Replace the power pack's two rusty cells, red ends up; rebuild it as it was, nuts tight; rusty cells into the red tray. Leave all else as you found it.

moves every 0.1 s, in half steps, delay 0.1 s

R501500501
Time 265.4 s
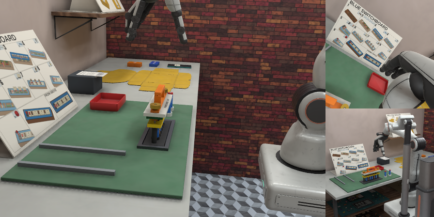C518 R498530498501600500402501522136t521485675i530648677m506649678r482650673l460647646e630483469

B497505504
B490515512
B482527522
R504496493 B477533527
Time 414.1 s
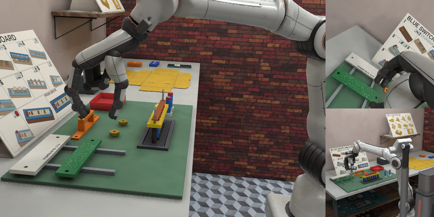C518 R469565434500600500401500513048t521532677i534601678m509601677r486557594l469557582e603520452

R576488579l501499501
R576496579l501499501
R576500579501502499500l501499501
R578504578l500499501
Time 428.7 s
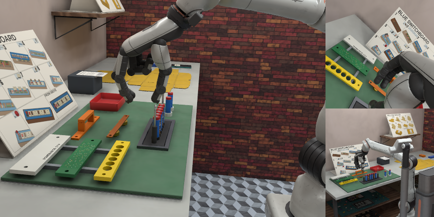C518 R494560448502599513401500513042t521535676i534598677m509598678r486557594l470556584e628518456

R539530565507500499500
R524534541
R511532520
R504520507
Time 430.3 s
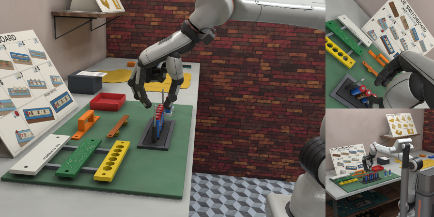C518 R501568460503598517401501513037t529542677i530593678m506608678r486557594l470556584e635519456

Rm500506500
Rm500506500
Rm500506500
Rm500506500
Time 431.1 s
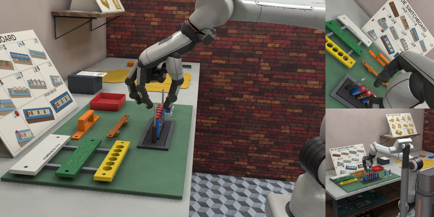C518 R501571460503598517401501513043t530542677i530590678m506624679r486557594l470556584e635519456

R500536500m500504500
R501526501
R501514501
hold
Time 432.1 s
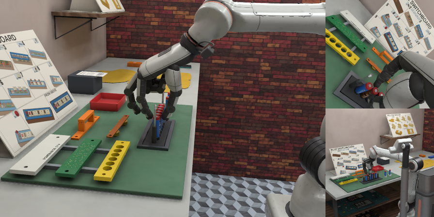C518 R501576460503598517401501513037t530548677i530587678m506627678r486557594l470556584e636519456

Ri500497500
Rt500501500i500497500
Rt500502499i500497500
Rt501501499i500496499
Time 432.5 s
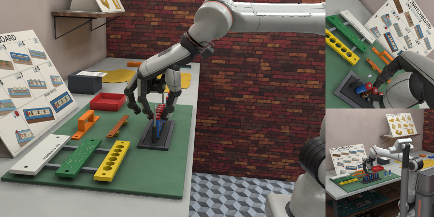C518 R501576460503598517401501513037t530547677i530585679m506627678r486557594l470556584e636519456

Ri499495498
Rt501502499i499494498
Rt502505498
Rt502508498
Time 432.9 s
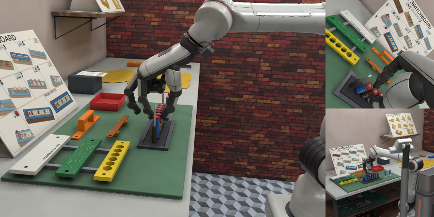C518 R501576460503598517401501513037t531546676i529582678m506627678r486557594l470556584e636519456

R501496501
R501478501
R501460501t497501501i501499500
R500444500t496502500
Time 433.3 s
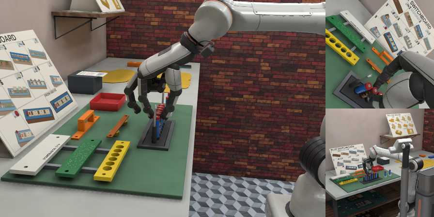C518 R501572460503598517401500513036t532548677i530584678m506627678r486557594l470556584e636519456

R500438500500500500500t497504500i501497499
R500436503t499506499
R497438508t502506498i499496498
R484452530t501504499i498495498
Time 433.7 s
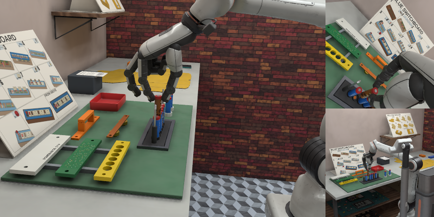C518 R501558461502599517401500513036t529549677i531584679m506627678r486557594l470556584e633518456

R469466554
R456482578
R449494590
R446502593
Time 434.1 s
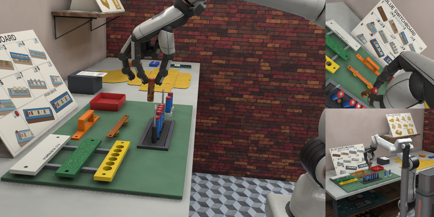C518 R493554474503599517401501513036t529548677i529584678m506627678r486557594l470556584e622518455

R447504595
R447506595
R447504592
R446504593
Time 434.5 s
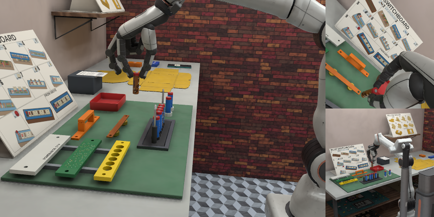C518 R481555494504599516401501513036t529548677i529584678m506627678r486557594l470556584e606519460

R447506592
R447506595
R447504592
R449508590
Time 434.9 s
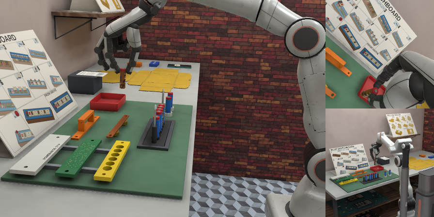C518 R469556515504599516401502513036t529548677i529584678m506627678r486557594l470556584e589525469

R452514588
R457528576
R465542561
R479546535
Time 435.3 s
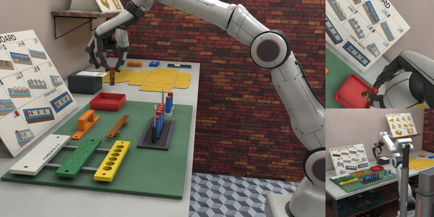C518 R458563535504599516401502513036t529548677i529584678m506627678r486557594l470556584e575535480

R491538514
R499518501
R501502499
R503498497501500501500
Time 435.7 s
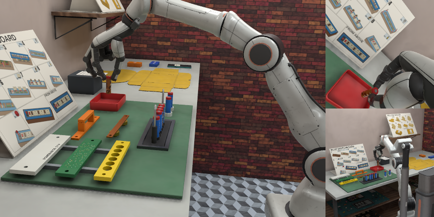C518 R457568537503599517401501513036t529548677i529584678m506627678r486557594l470556584e576535480

hold
hold
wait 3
R503496497
hold
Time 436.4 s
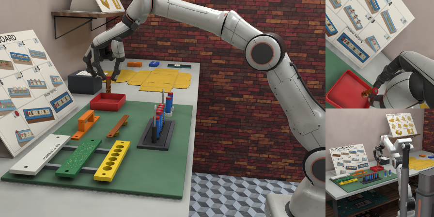C518 R457568537503599517401501513036t529548677i529584678m506627678r486557594l470556584e576534480

R501498499
hold
hold
R504510499499500499500
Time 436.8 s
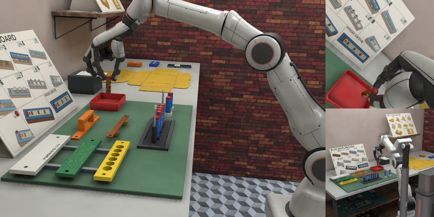C518 R457568537503599517401501513036t529548677i529584678m506627678r486557594l470556584e576534480

R506522500496500496500
R504532501496500496500
R501532501499500496500
R503526500
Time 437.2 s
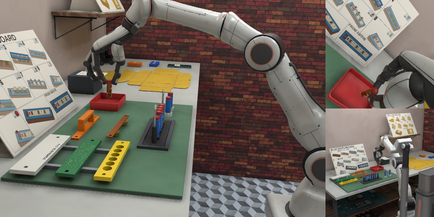C518 R458574537505599515401503513036t529548677i529584678m506627678r486557594l470556584e576535480

R501518499
hold
R501500499
hold
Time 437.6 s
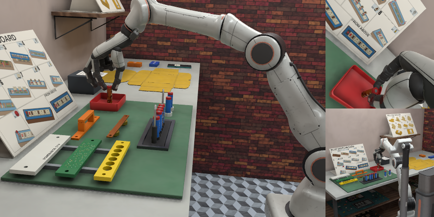C518 R458577537506599515401504513036t529548677i529584678m506627678r486557594l470556584e576534480

hold
Rt504493500i500503500
Rt506494499i499503500
Rt506494499i499503500
Rt500497500i500503500m500500499
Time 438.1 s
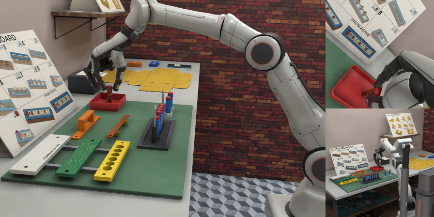C518 R458578537506599515401504513043t535542676i528587678m506627678r486557594l470556584e576534480

Rt496499500i501503500
Rt495501501
hold
hold
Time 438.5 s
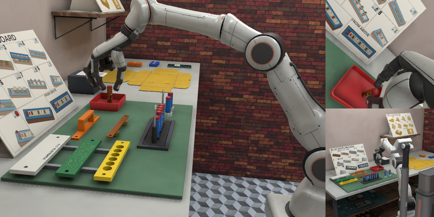C518 R458578537506599515401504513045t530542677i529589678m506627678r486557594l470556584e576534480

hold
hold
R503484500
R504468499
R507458496
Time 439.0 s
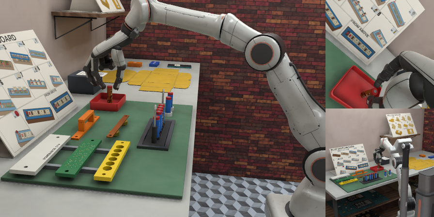C518 R458574537506599515401504513045t530542677i529589678m506627678r486557594l470556584e576535480

R516458493
R540466480
R567476468501500501500
R584488459
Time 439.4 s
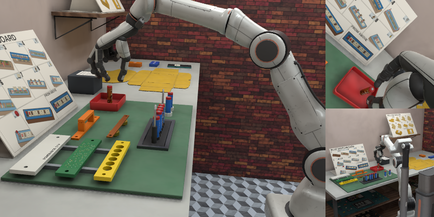C518 R466567533506599515401504513045t530542677i529590678m506627678r486557594l470556584e584529476

R592500456500500503500
R593508455
R592508456501500501500
R592508454
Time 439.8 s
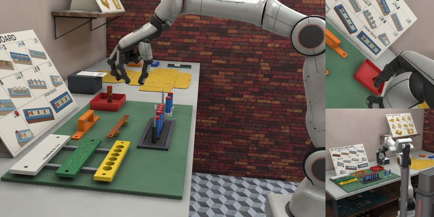C518 R488569522502599517401500513045t530542677i529590678m506627678r486557594l470556584e607519463

R592506454
R586506456500500497500
R581506462
R561504470499500499500
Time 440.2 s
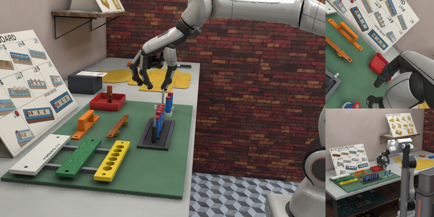C518 R505570513502598518401499513045t530542677i529590678m506627678r486557594l470556584e627518453

R540502480
R518502490
R506500497
hold
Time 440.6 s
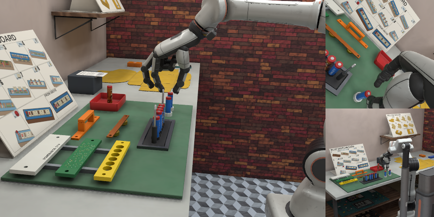C518 R510570510502599517401500514045t530542677i529590678m506627678r486557594l470556584e632518450

hold
hold
hold
R500500503
hold
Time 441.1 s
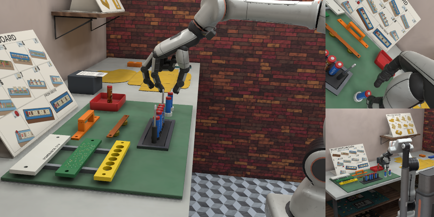C518 R510570511502599517401500513045t530542677i529590678m506627678r486557594l470556584e631518450

hold
hold
R501518499
R503534497
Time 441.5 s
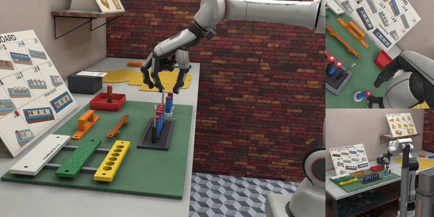C518 R510572511502599517401500513045t530542677i529590678m506627678r486557594l470556584e631518450

R503536497
R501526499
R503514500
hold
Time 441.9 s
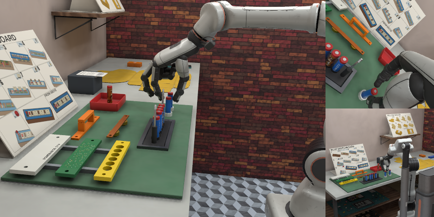C518 R510578510503599517401500513045t530542677i529590678m506627678r486557594l470556584e632518449

hold
hold
R500500500t499506499i501497500
hold
Ri500497500
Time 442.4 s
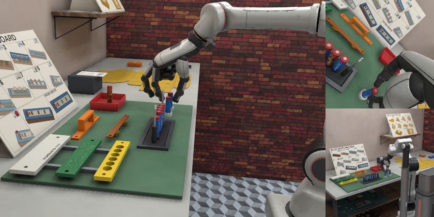C518 R510578510502599517401500513039t529546677i530587678m506627678r486557594l470556584e632518449

Rt500502500i500497500
Ri500497500
Ri500497500
Rt501503499i500497500
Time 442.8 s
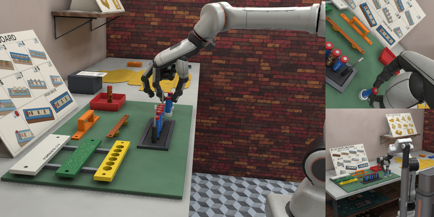C518 R510578510502599517401500513037t529547677i530585678m506627678r486557594l470556584e632518449

Rt502505499i500497500
Ri499496499
Rt502506499i499495499
Rt502505499i499494498
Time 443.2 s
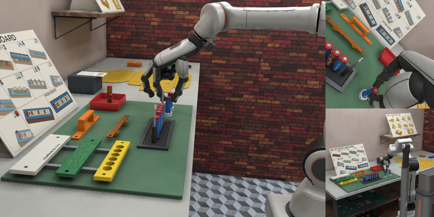C518 R510578510502599517401500513036t531549677i530584679m506627678r486557594l470556584e632518449

Rt501503499
R500496500
R500484500
R500466500
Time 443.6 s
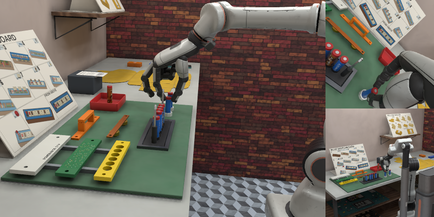C518 R510577510502599517401500513036t532548677i529583678m506627678r486557594l470556584e632518449

R500444497
R500426494
R499416484501500499500
R496412473
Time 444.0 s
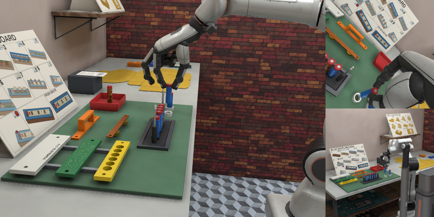C518 R510562509502598517401500513036t532548677i529583678m506627678r486557594l470556584e631518450

R492422458
R490436445
R489452429
R487470419
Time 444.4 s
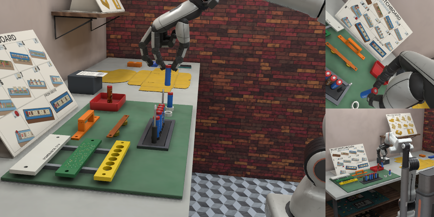C518 R507547495503598518401500514036t532548677i529583678m506627678r486557594l470556584e631518452

R485484408
R483496398
R482508397
R483518401
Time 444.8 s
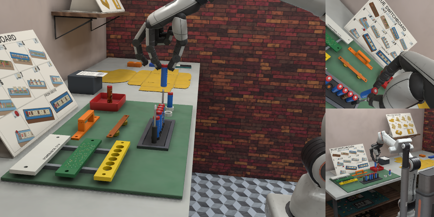C518 R503547472503598519401500514036t532548677i529583678m506627678r486557594l470556584e632518454

R486532418
R489544438
R494548463
R499540484
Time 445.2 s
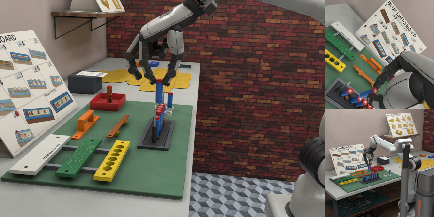C518 R501555461503598519401501514036t532548677i529583678m506627678r486557594l470556584e632518456

R500522497
R501508501
hold
hold
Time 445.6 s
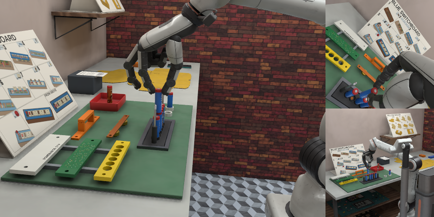C518 R501558460503598518401500514036t532548677i529583678m506627678r486557594l470556584e633518456

R500518503
R500538503499500501500
R500556503500500503500
R501560501
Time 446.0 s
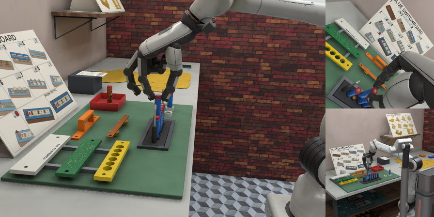C518 R501566461502598518401500514036t532548677i529583678m506627678r486557594l470556584e635519456

R503550500
R501534501
R500522500
R500516500
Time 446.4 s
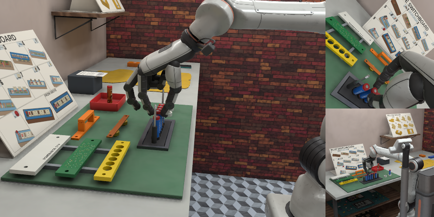C518 R501575461502598518401499514036t532548677i529583678m506627678r486557594l470556584e636519456

R501510501
R501502501
hold
hold
Rt502494499i500503500
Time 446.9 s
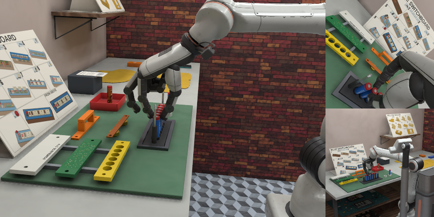C518 R501576460502598518401499513036t532547677i529583678m506627678r486557594l470556584e636519456

Rt503495499i499503500
Rt503494499i499503500
Rt499496500i500503500
Rt497499501i501503500
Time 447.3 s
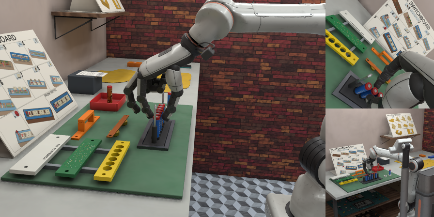C518 R501576461502598518401499513044t534541676i528586678m506627678r486557594l470556584e636519456

Rt496501501i501503500
hold
hold
Rt499500500
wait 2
R501484501
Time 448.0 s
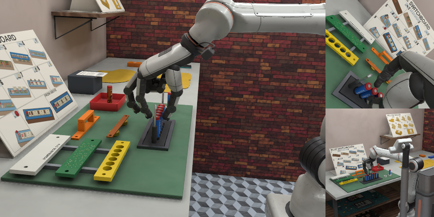C518 R501576461502598518401499513045t530542677i529589678m506627678r486557594l470556584e636519456

R500468503
R503462511
R504468524
R507480550499500499500
